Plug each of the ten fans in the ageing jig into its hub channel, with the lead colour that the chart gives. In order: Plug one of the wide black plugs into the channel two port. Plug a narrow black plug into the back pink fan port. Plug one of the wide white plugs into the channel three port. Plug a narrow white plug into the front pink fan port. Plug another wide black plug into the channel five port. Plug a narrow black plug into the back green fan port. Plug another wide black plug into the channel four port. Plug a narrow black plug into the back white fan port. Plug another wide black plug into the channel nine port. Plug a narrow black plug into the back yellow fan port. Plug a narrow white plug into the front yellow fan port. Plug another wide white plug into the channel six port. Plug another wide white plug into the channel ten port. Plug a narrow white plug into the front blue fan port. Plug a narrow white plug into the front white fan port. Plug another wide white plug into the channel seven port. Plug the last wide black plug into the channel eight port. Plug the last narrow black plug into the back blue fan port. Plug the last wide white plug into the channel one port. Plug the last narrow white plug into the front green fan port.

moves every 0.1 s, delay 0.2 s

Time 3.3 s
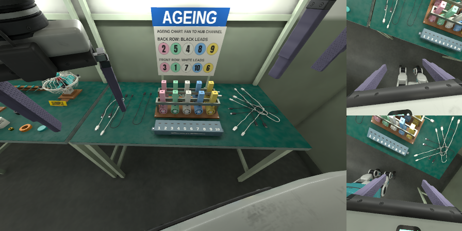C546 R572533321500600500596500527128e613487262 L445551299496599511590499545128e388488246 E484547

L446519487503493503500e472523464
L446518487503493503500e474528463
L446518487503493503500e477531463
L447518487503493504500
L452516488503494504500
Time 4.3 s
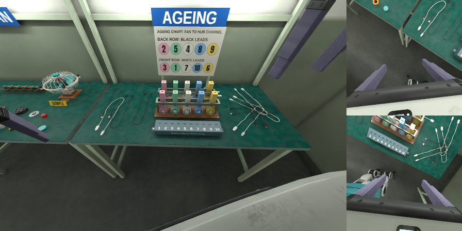C546 R572533321500600500596500527128e614487262 L392570286484597520577499564128e363518210 E484547

hold
hold
hold
hold
R502501500500501500500
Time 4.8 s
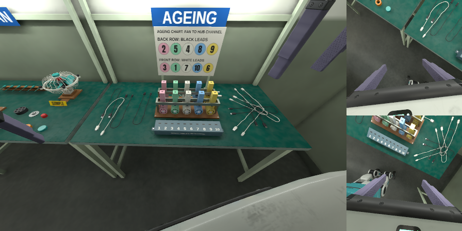C546 R572533321500600500596500527128e613487262 L389571286483597520576500565128e363520209 E484547

R505501499500502501500
R507502499501503501500
R510503499501505501500e505504493
R511503499501506501500e505504491
R512504498501506502500e507507490
R514506498501507502500e509509490
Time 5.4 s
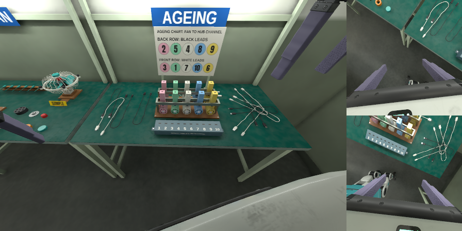C546 R575534321499600501598501522128e615489260 L389571286483597520576500565128e363520209 E484547

R515508498501508503500e510511490
R515509498501508503500e510513489
R515511497501508503500e510514489
R514513497500509504500e511516489
R513515497500509504500e511518491
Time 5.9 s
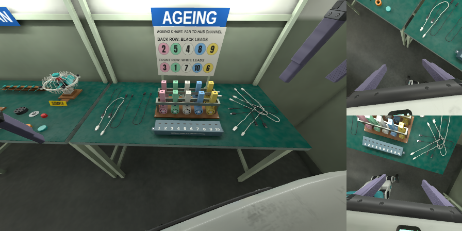C546 R583538320494600504599506508128e621495255 L389571286483597520576500565128e363520209 E484547

R512517498500508504500e510519493
R509518498500508505500e510521493
R506519499499508505500e510523495
R503521500499507505500e509524498
R499523501499506505500e508525500
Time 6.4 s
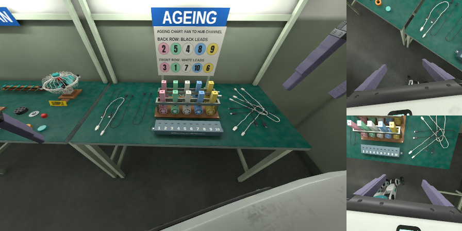C546 R590547318485599506598515492128e627506249 L389571286483597520576500565128e363520209 E484547

R496523502499505505500e507525502
R492522503499504505500e506526505
R488521504499503504500e504524509
R485520505498501504500e503523512
R482519506499500503500e501520515
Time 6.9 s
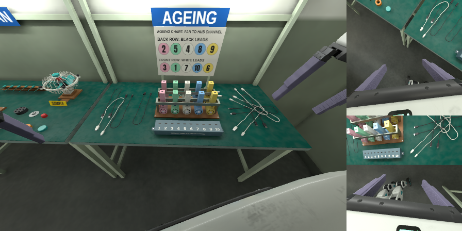C546 R588559319476597507595525480128e631520250 L389571286483597520576500565128e363520209 E484547

R480517506499500502500e500518516
R478515506e500518517
R477513507500499501500e499514518
R477511507501498500500e498509518
R478509507501498499500e497505519
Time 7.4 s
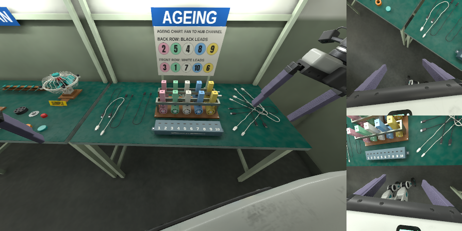C546 R578569323471596505593530479128e632531258 L389571286483597520576500565128e363520209 E484547

R478507506501498497500e496503520
R479505506502498497500
R481504506503498496500
R484502506503498496500e493497518
R486501505503498495500e494491514 Le501498500
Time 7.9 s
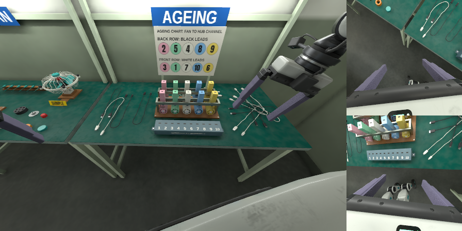C546 R566574326474596505595527483128e629534268 L389571286483597520576500565128e363519209 E484547

R489501504504499494500e495488512 Le501499500
R491499505505499494500e494487511 Le501500500
R493498505504500493500e494485510
R496497505504501494500e494485508
R498498505504500495500e495488506
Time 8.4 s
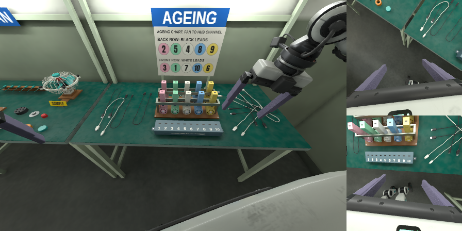C546 R558575329483598511598518487128e626530276 L389571286483597520576500565128e363519209 E484547

R499498504504500495500e496488504
R501497504504501495500e496488503
R502496504504501495500e497487501
R502497503503501495500e497489502
R503497503503502496500
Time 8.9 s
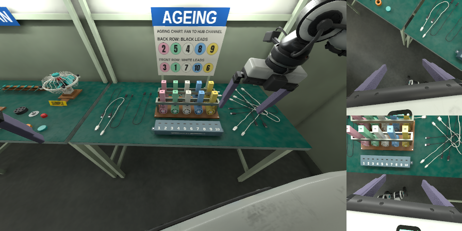C546 R558573332495598519599508487128e623522280 L389571286483597520576500565128e363519209 E484547

R503498502503502497500e498492499
R503498502502501497500
R503498502502501498500
R502499501e500496498
R501499500501500499500
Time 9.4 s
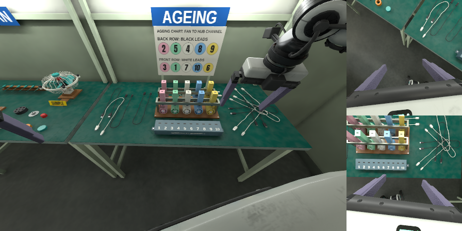C546 R559571333503597524599501484128e622517280 L389571286483597520576500565128e363519209 E484547

R500499500
hold
hold
hold
B500500502
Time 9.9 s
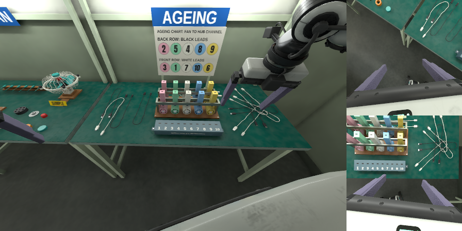C546 R560571333504597526599500484128e622516280 L389571286483597520576500565128e363519209 E484547

B500500513
B500500530
L499500499 B500500544
R499500500 B500500549
R499500500 B500500543
B500500528
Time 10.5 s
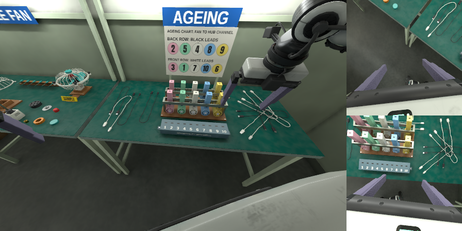C546 R560571333504597526599500484128e622516280 L389571285483597520576500565128e363519208 E484547

R501500500 B502500510
R502500500 L501500501 B508500500
B519500498
B531500500
B541500500
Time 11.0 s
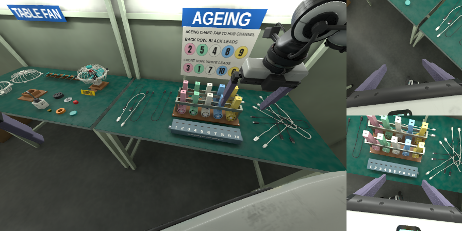C546 R560571334504597526599500484128e621516280 L389571286483597520576500565128e363520209 E484547

B549500500
B556500500
B561500500
B563500500
B564500500
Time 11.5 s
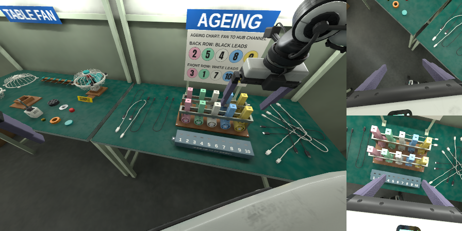C546 R560571334504596526599500484128e622516280 L389571286483597520576500565128e363519209 E484547

B563500500
B559500500
B553500500
B547500500
B539500500
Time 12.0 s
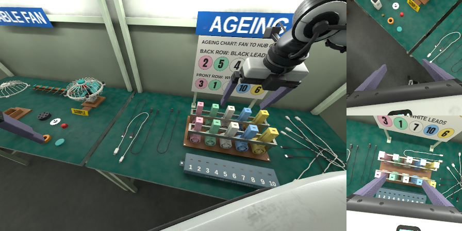C546 R560571333504597526599500484128e622516279 L389571286483597520576500565128e363519208 E484547

B528500500
B517500500
hold
B499500496
B496500488
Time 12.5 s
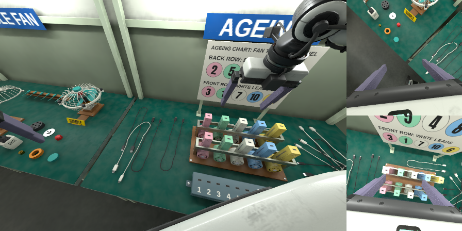C547 R560571333504597525599500484128e622516279 L389571286483597519576500565128e363519208 E484547

B493500478
L501500501 B491500469
R501500499 B488501461
B486501454
L500500500 B484501447
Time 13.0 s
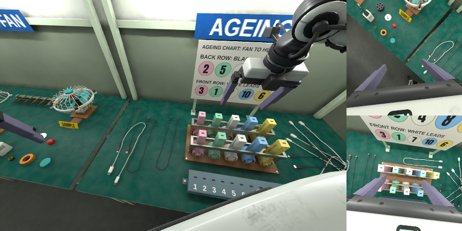C546 R560571333504597526599500484128e622516279 L389571286483597520576500565128e363519209 E484547

B482501441
R501500500 B479501435
L500500500 B478501430
B477502426
R500500500 B476502423
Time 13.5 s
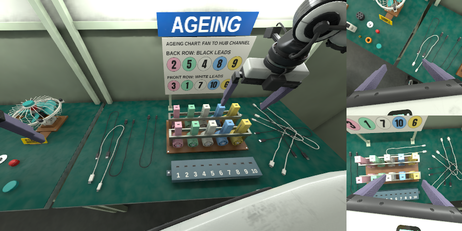C546 R560571333504597526599500484128e622516279 L390571286483597519576500565128e363519209 E484547

L500500500500501500500 B475502421
B475502421
B476502421
B476502422
B476501424
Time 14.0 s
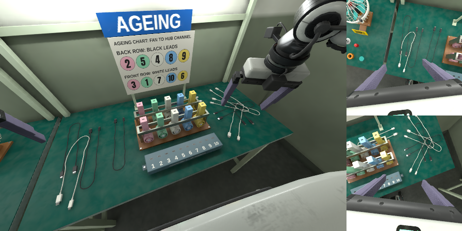C546 R560571333504597526599500484128e622517279 L390571286483597519576500565128e363519209 E484547

B477501428
B479501432
B480501437
B482501443
B484501449
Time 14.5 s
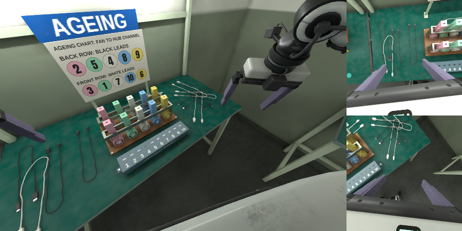C546 R560571333504597526599500484128e622517279 L390571286483597519576500565128e363519209 E484547

L499500500 B487501456
B489501464
R499500501 L499500500 B492500473
B494500482
L500500500 B497500491
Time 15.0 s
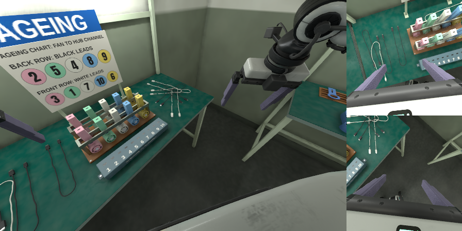C546 R560571333504597526599500484128e622517279 L389571286483597519576500565128e363519209 E484547

R499500500 L499501499500499500500
hold
L500500500
R500500500
hold
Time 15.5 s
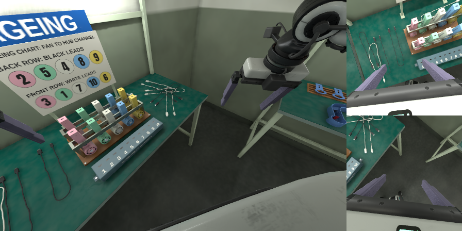C546 R560571333504597526599500484128e622516279 L389571286483597519576500565128e363519209 E484547

hold
E502500
E516499
E542497
E574495
E605493
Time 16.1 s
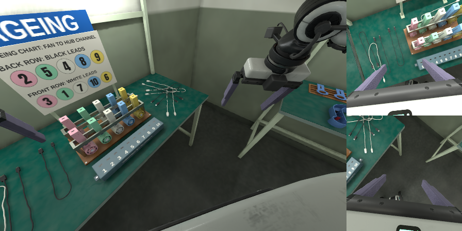C546 R561571332505597526598500482128e622516277 L390571288483597520577500564128e363519211 E485547

E629491
E643490
E644490
E634490
E613492
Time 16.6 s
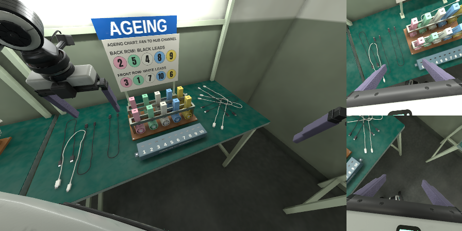C544 R604572281518597519573500432128e627517202 L436572335496597526599500513128e372520285 E518544

E582494
E548497
hold
hold
hold
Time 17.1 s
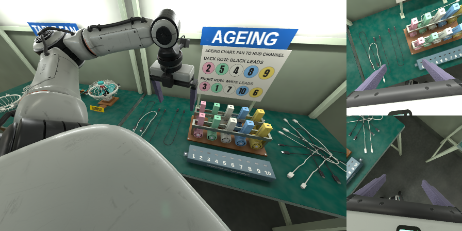C542 R613573214525597506524500403128e589517135 L502572351511597523590500457128e421520344 E551542

hold
hold
hold
L500503502499505501460
L500507505497511502460
L501514510496520503460
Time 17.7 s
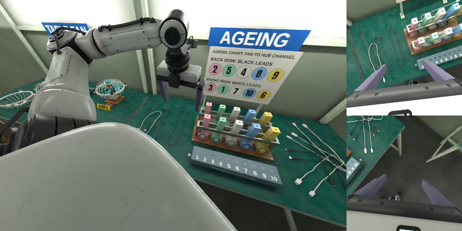C542 R613573210525597506522500402128e586517133 L505572351512597523588500453128e424521346 E552542

L501519514494529504500
L500523517494536507460
L499526520494541509460
L499527522496544510461e517494506
L498528523497544510500e522492507
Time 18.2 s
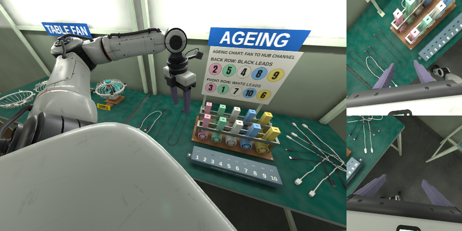C542 R613573210525597506522500402128e586517133 L505582358509599506553500415057e424524347 E552542

L498527524499544509500e522496507
L499527525501545507500e520504507
L499527526503545507500
L499526526505544508500
L499524526508541509500
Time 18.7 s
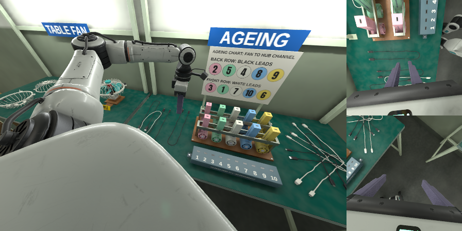C542 R613573210525597506522500402128e586517133 L504598371494600501471499404029e435523351 E552542

L499523526511539511500
L499521526516537513500
L500519526521535513500e505509502
L502517527523534510500e495516501
L503517527524534507500e486521500
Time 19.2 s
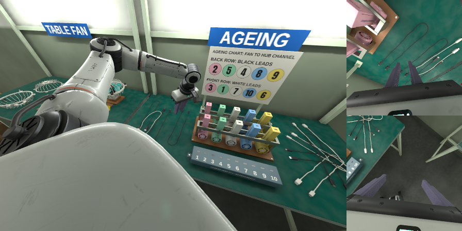C542 R613573210525597506522500402128e586517133 L503611386482593531413500451029e444525353 E552542

L506517526524533503500e477524498
Re500499500 L507517525524532500500e473524495
L507516522521527498500e474520493
L507514518516522497500e479518493
L504512514510514497500
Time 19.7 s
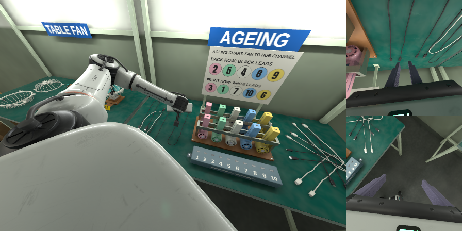C542 R613573210525597506522500402128e586517133 L506621400508568573401499511029e437537352 E552542

L501509509505507498500
L501504505502503499500
hold
hold
L502502507
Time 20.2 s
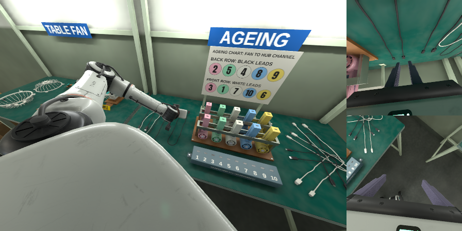C542 R613572210525597506522500402128e586517133 L508626406524558578405499530029e431542351 E552542

L505506515500502500500
L508511525500504500500
L511514532500504500500
L511516529500503500500
L508516522500502499500
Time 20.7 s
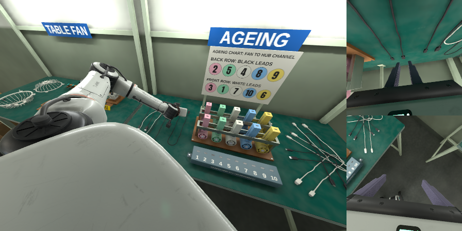C542 R613572210525597506522500402128e586517133 L511629414527558577406499533029e434543351 E552542

L505515513
L502513506500501500500
L501509502
L501505500
hold
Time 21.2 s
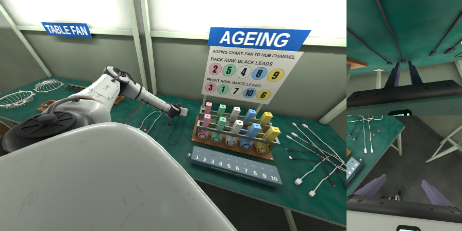C542 R613572210525597506522500402128e586517133 L514637423529558576407499536029e442547353 E552542

L499501500
hold
hold
L499501500499500500472
hold
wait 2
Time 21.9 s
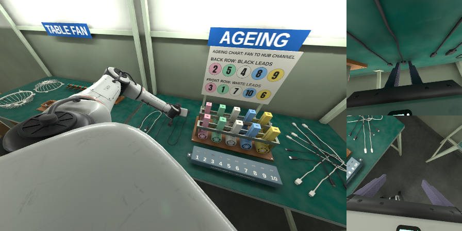C542 R613572210525597506522500402128e586517133 L514638423529558576407500536028e442548353 E552542

hold
hold
hold
hold
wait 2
L501496500
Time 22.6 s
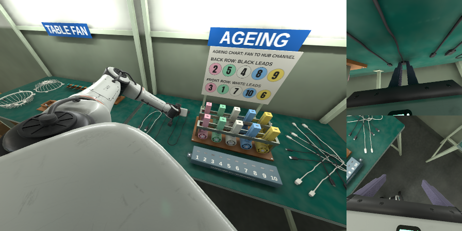C542 R613572210525597506522500402128e586517133 L514638423529558576407500536015e442548353 E552542

L501490499
L501481496
L500476490
L500475478
L501476466
L501479454e487491497
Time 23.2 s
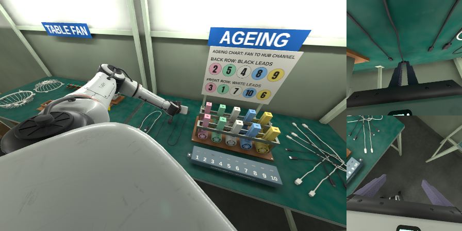C542 R613572210525597506522500402128e586517133 L514631420529558576407500536015e438544352 E552542

L501484446
L501486442
L500487442
L499488444499497501500
L499489447496493502500
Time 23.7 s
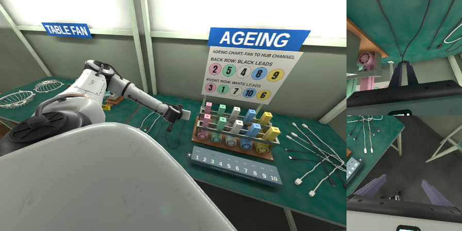C542 R613573210525597506522500402128e586517133 L514620394530558576407500536015e431541350 E552542

L498492455491487502500
L496495462487480503500
L495497468482474503500e540494507
L495499472479469501500e535493504
L498500473477467499500e526495502
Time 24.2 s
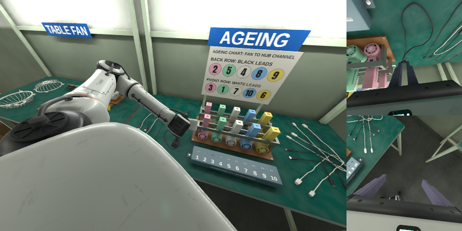C542 R613573210525597506522500402128e586517133 L512615367514568572402501518015e442542353 E552542

L501501473477467496500
L505501474478467492500
L508502475479467490500
L511502475482467488500
L513502475485466487500
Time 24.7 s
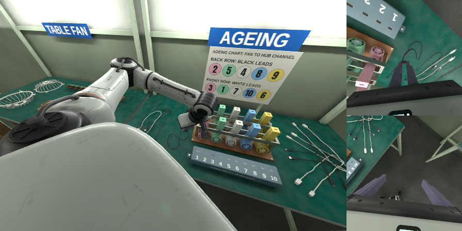C542 R613573210525597506522500402128e586517133 L512615352484592536409500458015e453540354 E552542

L514501476489463487500e492502499
L515501476493461489500e493500500
L515500476496460491500
L515500477498459492500
L516500478499460489500
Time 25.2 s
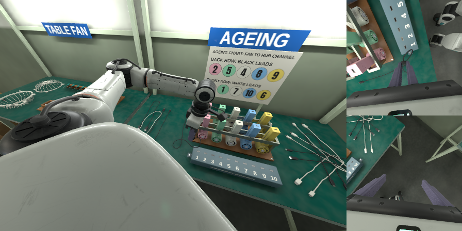C542 R613573210525597506522500402128e586517133 L519615339495600503458500409015e450541354 E552542

L516500480501461487500
L516499482503462485500
L516499483505463483500
L515499485508463483500e520508499
L513500487511463485500
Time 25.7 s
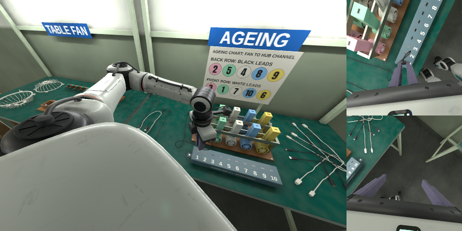C542 R613573210525597506522500402128e586517133 L528615327515599507532502405015e450544354 E552542

L511502494512464487500
L509505501513465489500
L506510507512470492500
L504514511510477494500
L502516511507486497500e516512492
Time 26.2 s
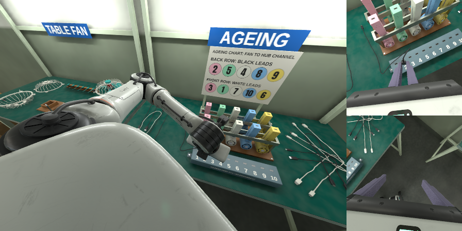C542 R613573210525597506522500402128e586517133 L534616322525587542586501448015e470553351 E552542

L501515508503494499500
L500511504501498500500
L500506501
hold
hold
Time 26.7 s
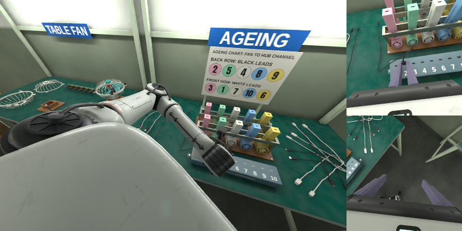C542 R613573210525597506522500402128e586517133 L536624327517581557596500470015e478560347 E552542

hold
hold
hold
hold
hold
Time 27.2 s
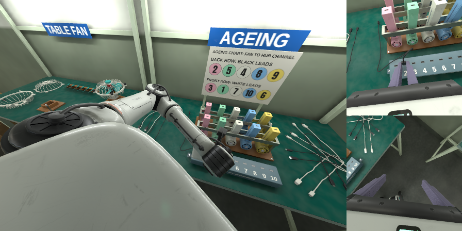C542 R613573210525597506522500402128e586517133 L536624327517581557596501470015e478560347 E552542

hold
hold
hold
L500502500
L500504500
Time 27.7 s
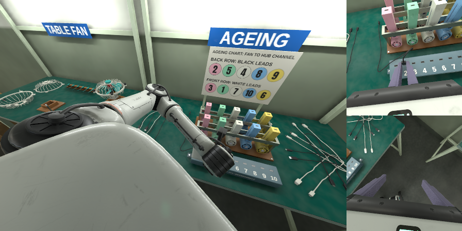C542 R613573210525597506522500402128e586517133 L536624327517581557595501470015e478560347 E552542

L500507500
L500508500
L500509500
L500511499
L499513500
